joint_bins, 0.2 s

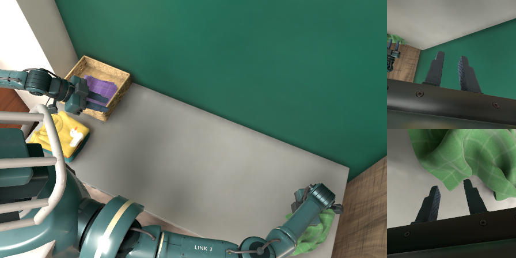R joints 72 77 -89 52 -83 74 39, 388 -669 830, -1 -1 -100, -90 -44 1, 40. L joints 91 57 -88 131 77 -45 21, 415 60 1022, 38 -65 -66, 86 50 0, 25. Torso joints 371. Base. Camera -15 -396 1911, 46 15 -88, 39 -92 5

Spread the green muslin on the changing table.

127 127 129 127 128 128 99 92 128 128 128 128 128 128 128 58 128 128 128 128
